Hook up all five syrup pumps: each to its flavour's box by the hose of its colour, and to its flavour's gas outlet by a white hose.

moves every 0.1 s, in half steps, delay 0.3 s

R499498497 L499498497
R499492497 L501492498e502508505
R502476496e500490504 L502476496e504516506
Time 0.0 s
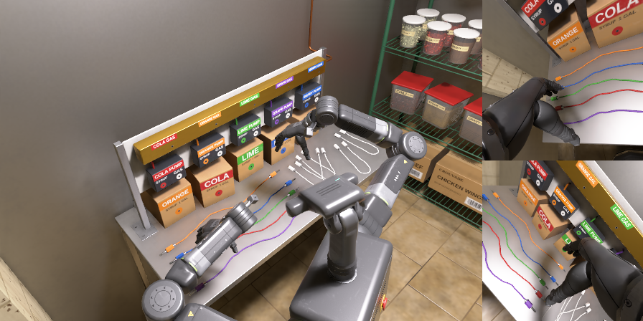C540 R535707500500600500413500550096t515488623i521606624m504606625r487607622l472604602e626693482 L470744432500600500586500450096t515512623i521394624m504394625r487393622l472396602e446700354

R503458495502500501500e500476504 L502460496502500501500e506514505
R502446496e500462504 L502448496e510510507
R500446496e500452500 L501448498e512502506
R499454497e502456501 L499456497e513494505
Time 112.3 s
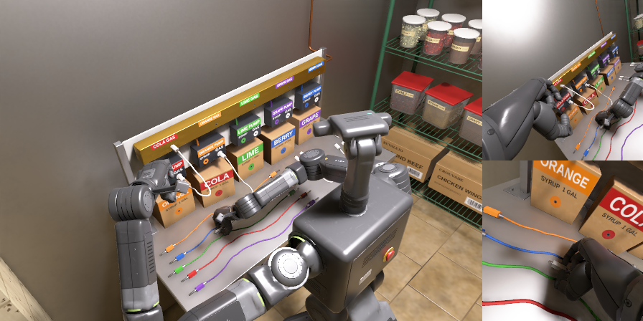C540 R465778472480597485439500579003t518533606i518558607m507544563r490542557l478541551e556724503 L448663417519588544515541410018t517476606i517430608m506456574r490460566l478460559e450687323

Rt501513493i503486493
hold
Rt501514493
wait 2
R502490501
R504468502e496480507
R504444505e498468513
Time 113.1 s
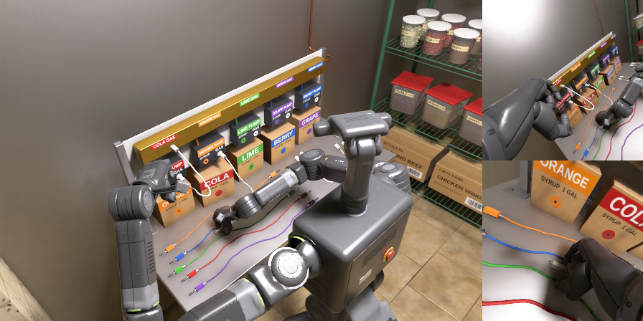C540 R465778472480597485439500579003t518534606i518558607m507544563r490542556l478542552e556724503 L448663417519588544515541410018t517476606i517430608m506456574r490460566l478460559e450687323

R508430506497502501500t500514492i503486491m500501499r500501499l500500499e499464515
R512424508493508501500e502468514
R516422513488514501500e505470516
R518418518483522502500e508472515
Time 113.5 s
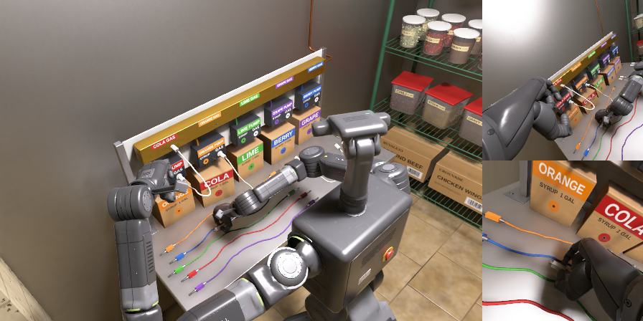C540 R466772472481597485439500579002t518533606i518557608m507544563r490542556l478542552e556721505 L448663418519588543515541410018t517476606i517430608m506456574r490460566l478460559e450687323

R519420519479526502500e509476514
R521420520476528503500e510480512
R521426520476530503500e510480512
R521432520477530502500
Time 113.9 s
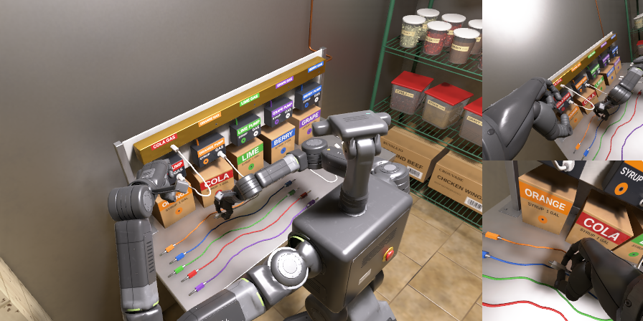C540 R468758474479596481445504583003t518534606i519557608m507545562r490543556l478542551e558715508 L448663418519588543515541410018t517476606i517430608m506456574r490460566l478460559e450687323

R520434522475530501500
R521438520474530502500
R520440522476532503500
R521444520476530503500
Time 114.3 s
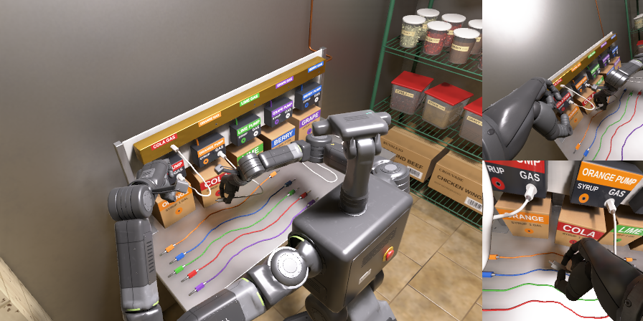C540 R472740478470590469466520592003t518534606i519557608m507545562r490543556l478542551e560710511 L448663418519588543515541410018t517476606i517430608m506456574r490460566l478460559e450687323

R520446522474530502500e509482509
R520448522474530502500e513466514
R520446522476530503500e516456517
R520448522477530502500e519454516
